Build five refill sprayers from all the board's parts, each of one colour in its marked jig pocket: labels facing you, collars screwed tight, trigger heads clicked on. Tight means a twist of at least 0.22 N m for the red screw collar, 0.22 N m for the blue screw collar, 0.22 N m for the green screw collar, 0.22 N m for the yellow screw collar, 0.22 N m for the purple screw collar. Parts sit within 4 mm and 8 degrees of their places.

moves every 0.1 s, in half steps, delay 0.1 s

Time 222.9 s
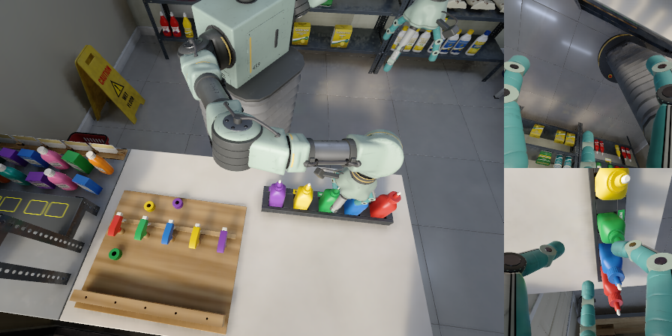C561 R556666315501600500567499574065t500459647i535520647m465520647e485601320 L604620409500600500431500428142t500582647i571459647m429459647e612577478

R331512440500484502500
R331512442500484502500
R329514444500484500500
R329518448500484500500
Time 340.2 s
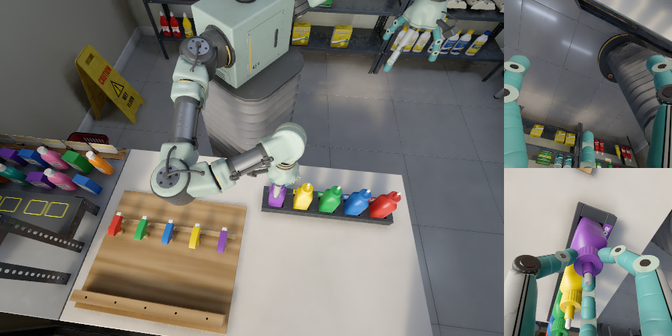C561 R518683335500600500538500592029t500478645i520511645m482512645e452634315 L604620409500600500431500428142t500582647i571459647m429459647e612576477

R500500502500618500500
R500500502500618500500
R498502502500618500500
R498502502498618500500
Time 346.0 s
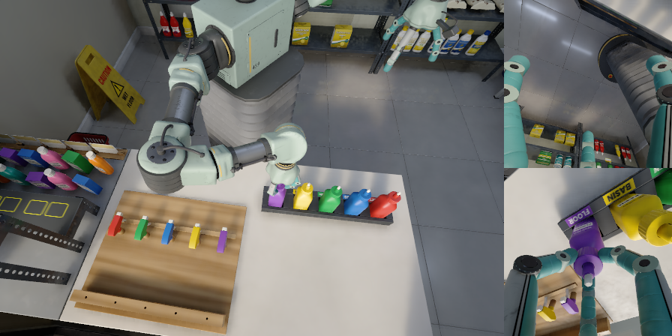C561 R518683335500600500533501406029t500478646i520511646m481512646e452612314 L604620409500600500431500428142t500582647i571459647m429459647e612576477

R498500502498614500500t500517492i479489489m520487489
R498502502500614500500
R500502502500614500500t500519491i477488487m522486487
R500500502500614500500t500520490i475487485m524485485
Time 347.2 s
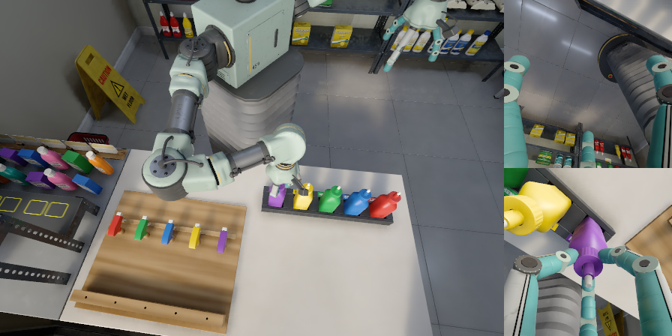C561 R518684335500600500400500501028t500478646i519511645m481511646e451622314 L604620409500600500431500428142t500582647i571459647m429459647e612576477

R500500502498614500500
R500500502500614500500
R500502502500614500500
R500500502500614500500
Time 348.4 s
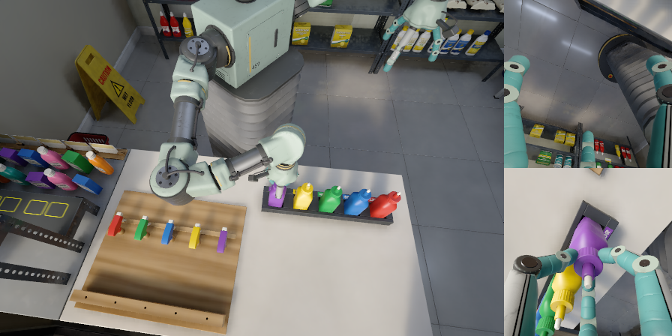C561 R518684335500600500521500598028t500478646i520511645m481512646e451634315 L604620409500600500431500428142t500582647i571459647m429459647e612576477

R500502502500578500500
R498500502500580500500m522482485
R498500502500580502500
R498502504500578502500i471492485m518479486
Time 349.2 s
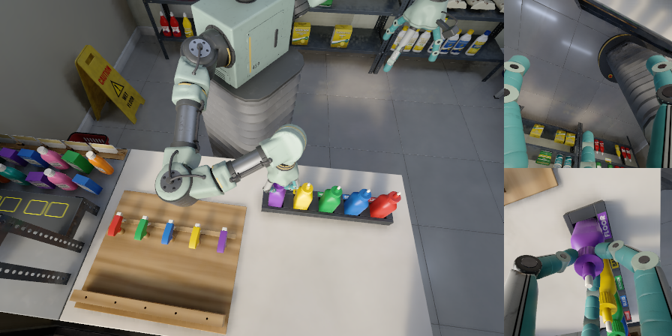C561 R518684335500600500583500555029t500478646i524504645m487517645e452639316 L604620409500600500431500428142t500582647i571459647m429459647e612576477

Ri467501485m513471486
hold
Rt501520490i467501485m514471485
hold
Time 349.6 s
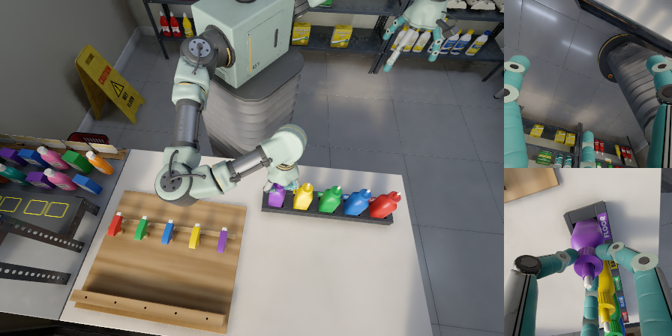C561 R518684335500600500580500560029t500478646i522506645m485515645e452639316 L604620409500600500431500428142t500582647i571459647m429459647e612576477

Rt501514494i476497490m515481489
R500496502t500504498i493500498m504494498
Rt500499500i501500500m500501500
R498494502t500498500i502501500m498501500
R498494502t500497500i502502500m497501500
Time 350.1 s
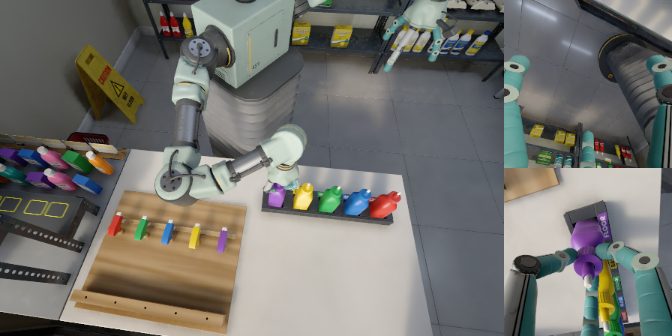C561 R518684335500600500580500560032t500476646i525506645m484517646e452639316 L604620409500600500431500428142t500582647i571459647m429459647e612576477

Ri501502500m497501500
Ri501502500
Rt500499500i500502500m497500500
Rt500498500i499504500m496498500
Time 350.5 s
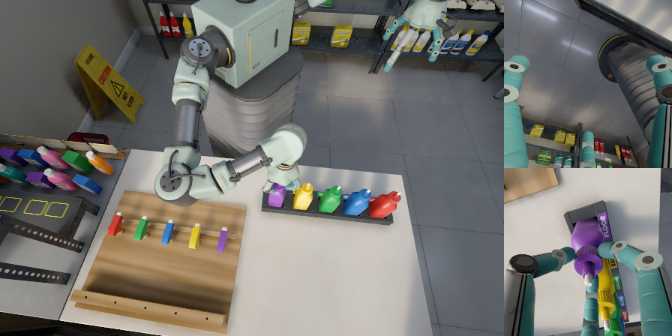C561 R518683335500600500580500559037t500474646i526508646m481518646e452639315 L604620409500600500431500428142t500582647i571459647m429459647e612576477

Ri499505501m495498501
Rt500499501i499505501m497497501
Rt500504501i496501501m501496501
hold
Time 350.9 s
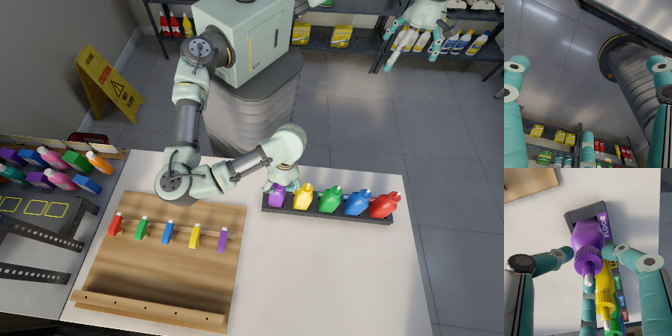C561 R518683335500600500580500559040t500472646i525513646m476515646e452639315 L604620409500600500431500428142t500582647i571459647m429459647e612576477

Rt500505500i496498500m504497500
Rt500502499i497499499m502498499
Rt500506497i493496497m507496497
R500500502t500508496i489494495m509494495
R500498502498494500500t500509496i488493495m511494495
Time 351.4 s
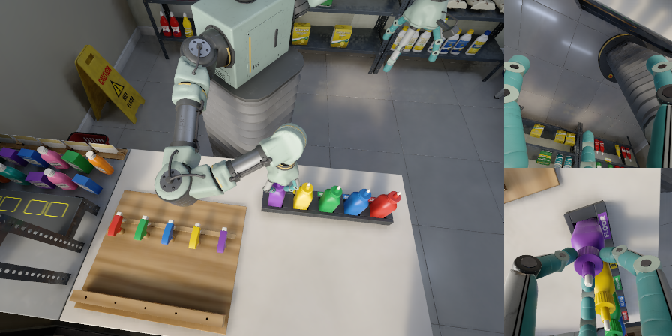C561 R518683335500600500580500559032t500477646i521512646m480512646e452639315 L604620409500600500431500428142t500582647i571459647m429459647e612576477

R500498502498482500500m510494496
R498496502500474500500t500508497
R498498502500468500500
R498498502500474500500i490493496
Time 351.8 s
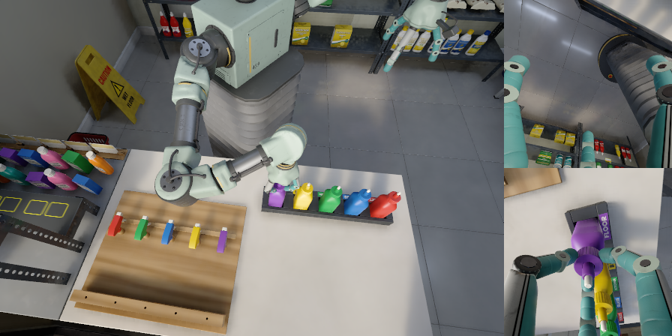C561 R518684335500600500576500565030t500478646i520512646m480511646e452638315 L604620409500600500431500428142t500582647i571459647m429459647e612576477

hold
R500498504500492500500
hold
hold
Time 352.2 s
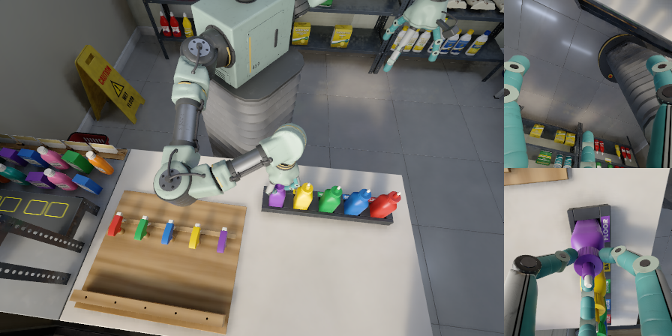C561 R518684335500600500568500573030t500477646i520512646m480511646e452637315 L604620409500600500431500428142t500582647i571459647m429459647e612576477

R498498502
Rt500506498i493495497m507497497
R498496502t500502499i498499499m502499499
Rt500499500i501500500m499500500
Rt500498500i502501500m498501500
R500496502t500497500i503502500m497502500
Rt500496500i504502500m496502500
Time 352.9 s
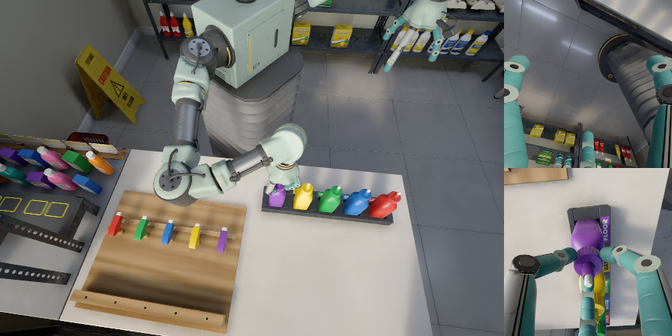C561 R518683335500600500567500574034t500475646i522513646m479512646e452637315 L604620409500600500431500428142t500582647i571459647m429459647e612576477

R498488502t500491500i507504500m492505500
R498462502i506504500
R498432502t500494500i505503500
R500404502
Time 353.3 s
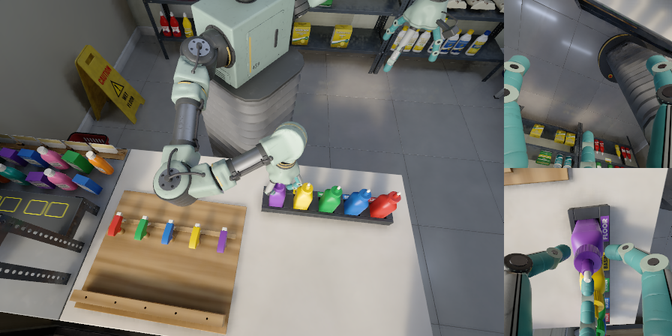C561 R518681335500600500568500574050t500467646i528517646m471516646e452636315 L604620409500600500431500428142t500582647i571459647m429459647e612576477

R498390504
R498394504
R498408504
R498440502
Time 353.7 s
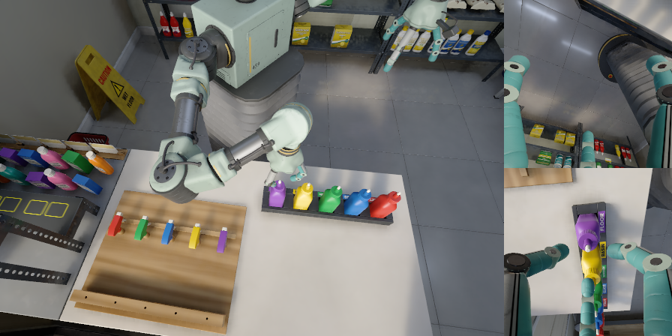C561 R518664335500600500568500574053t500465646i530518646m470517646e454627314 L604620409500600500431500428142t500582647i571459647m429459647e612576477

hold
hold
R500496502
hold
hold
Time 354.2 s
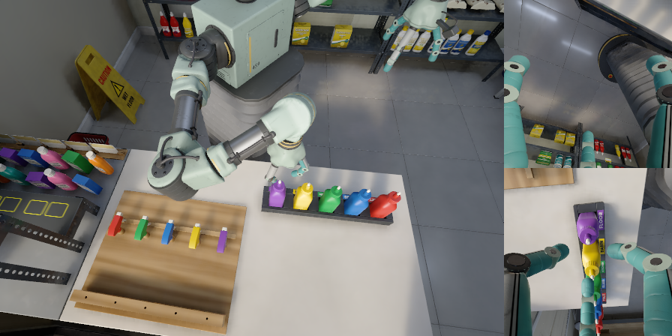C561 R518659335500600500567500574053t500465646i530518646m470517646e455622314 L604620409500600500431500428142t500582647i571459647m429459647e612576477

B504503500
B514511500
B525520500
B532525500
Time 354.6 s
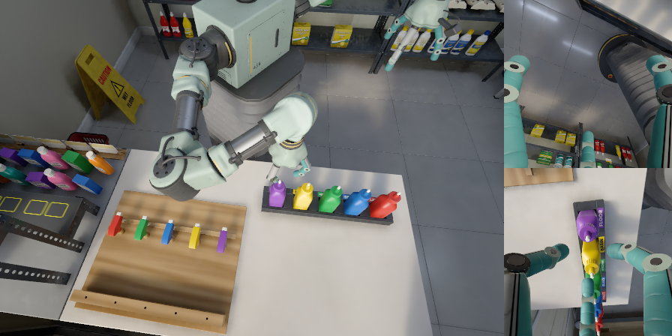C561 R520658334501600500568500574053t500465646i530518646m470517646e458622313 L606619409501600500431501428142t500582647i571459647m429459647e615576477

B530523501
B521516501
hold
hold
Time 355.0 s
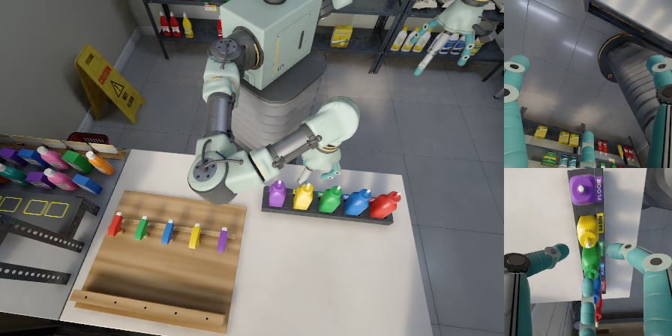C561 R540659333498600500567501574053t500465646i530518646m470517646e473622312 L626622407498600501431499427142t500582647i571459647m429459647e629577476

hold
hold
hold
hold
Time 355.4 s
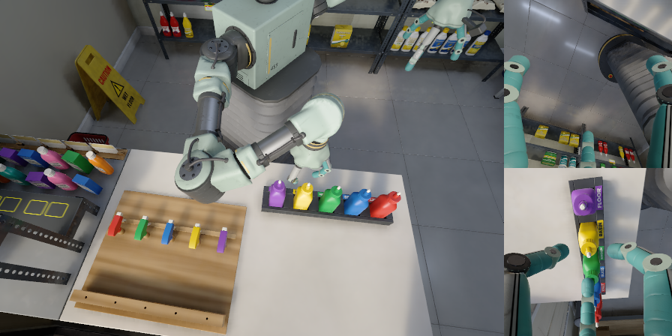C561 R533658333501600500567500574053t500465646i530518646m470517646e472622312 L619619408501600500431501428142t500582647i571459647m429459647e629576476

hold
hold
hold
hold
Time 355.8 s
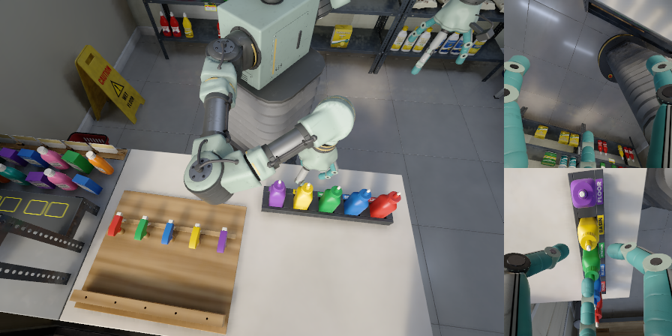C561 R537659333499600500567500574053t500465646i530518646m470517646e473622312 L623620407499600500431500428142t500582647i571459647m429459647e630576476

hold
hold
hold
R468506496500486500500t500494500i505503500m494504500 L504500502
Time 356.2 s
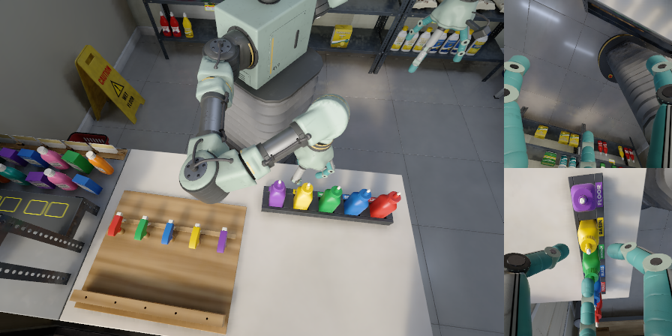C561 R535659333500600500567500574053t500465646i530518646m470517646e472622312 L621619408500600500431500428142t500582647i571459647m429459647e630576476

R428514491500472500500 L500498504
R378524484500454500500
R348530480500442500500
R330534477500434500500
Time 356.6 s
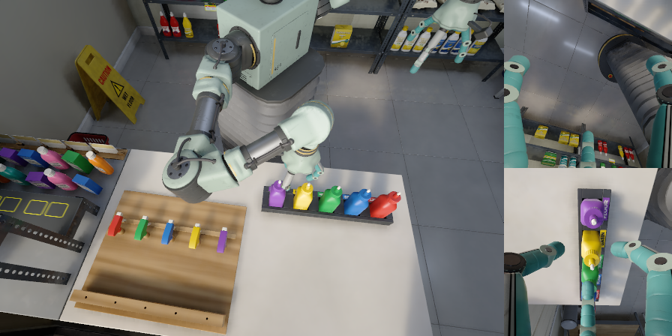C561 R524662331500600500554500584065t500460646i535520646m465521646e462622313 L622620408500600500431500428142t500582647i571459647m429459647e630576476

R326538475500432500500
R326538475500430500500
R326538475500430500500
R326536475500430502500
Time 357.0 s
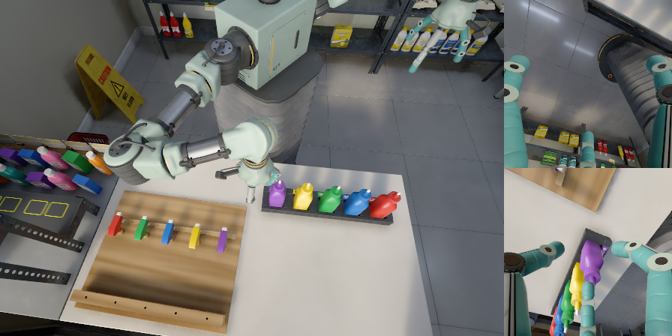C561 R495668326500600500519500598066t500459646i535521646m464521646e430621323 L621619408500600500431500428142t500582647i571459647m429459647e630576476

R324536475500430502500
R324536475500430500500
R324538475500430500500e400458636
R324538475498428500500e420464629
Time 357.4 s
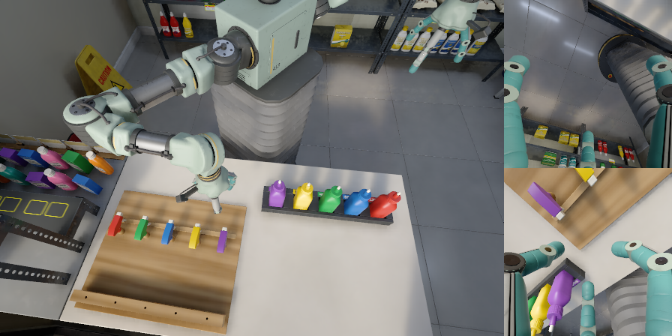C561 R467675322500600501480499598066t500459646i535521646m464521646e404615346 L621619408500600500431500428142t500582647i571459647m429459647e630576476

R324538475498428500500
R324536475498428500500
R324538475498430502500
R324536475498430502500e479478564
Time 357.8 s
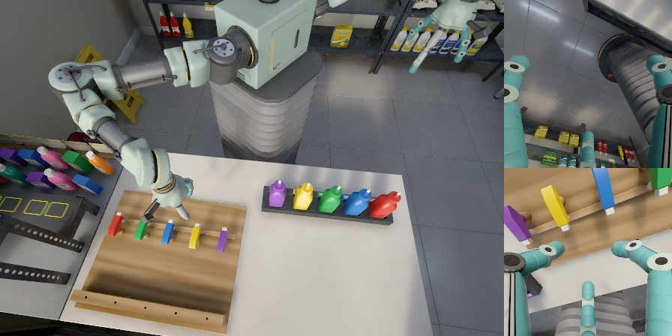C561 R438682317501600501443500582066t500459646i535521646m464521646e392609366 L621619408500600500431500428142t500582647i571459647m429459647e630576476

R324536475498430502500e485488548
R324536473498428500500e489500532
R324538473498428500500e496502512
R330536475498430500500e498514498
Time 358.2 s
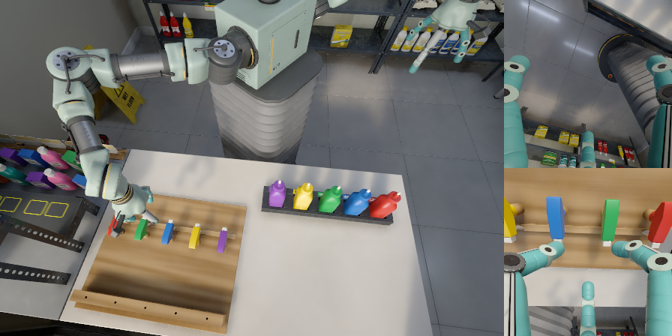C561 R406689312501600500414500550066t500459646i535521646m464521646e389606376 L621619408500600500431500428142t500582647i571459647m429459647e630576476

R342534478498436502500
R368526482498446502500
R398520486500458502500
R438510493500472502500
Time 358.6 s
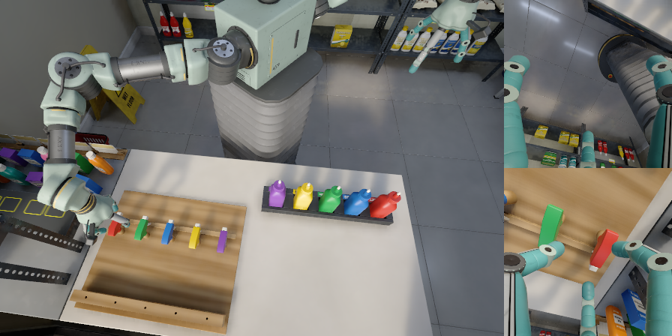C561 R385694309501600500403501523066t500459646i535521646m464521646e389609375 L621619408500600500431500428142t500582647i571459647m429459647e630576476

hold
R492498502
hold
hold
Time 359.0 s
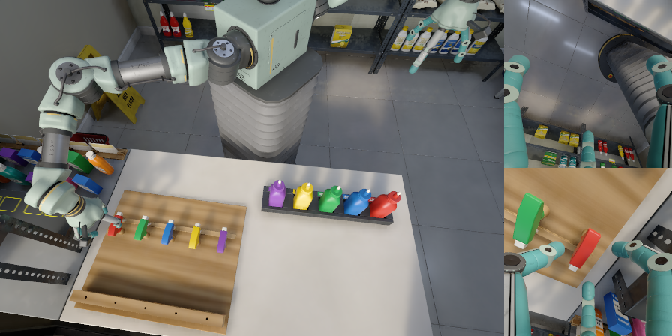C561 R379695308500600500401500514066t500459646i535521646m464521646e389610373 L621620408500600500431500428142t500582647i571459647m429459647e630576476

hold
R498516504t500508500i493496500m507496500
R496534504t500511500i490494500m510494500
R496546504498500500500t500511500i490494500
R496546504t500511500i490494500m509494500
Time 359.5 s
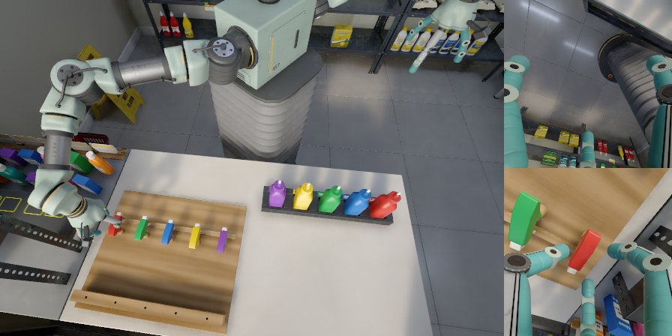C561 R379699308500600500401500514050t500468646i529517647m471517646e389611372 L621619408500600500431500428142t500582647i571459647m429459647e630576476

R498536504t500511500i490494500m509494500e500526492
R500526504t500510500i491495500m509495500e500522496
R500514502t500504500i496497500m505497500
R500508504t500503498i497497498m502498499
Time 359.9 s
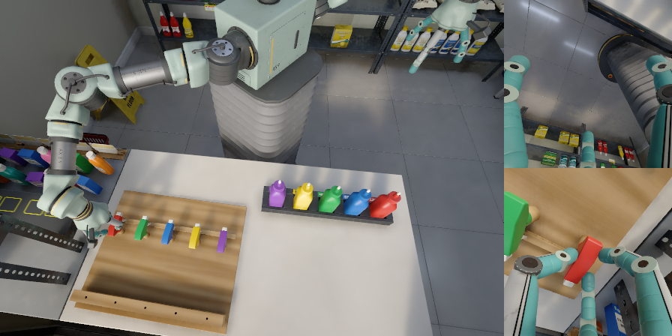C561 R379705308500600500401500514029t500477647i518512647m480512646e389615371 L621620408500600500431500428142t500582647i571459647m429459647e630577476

Rt500510495i490492494m508493495
Rt500516492i483488489m516489490
Rt500517492i483487489m516488490
Rt500518492i485487491m514488492
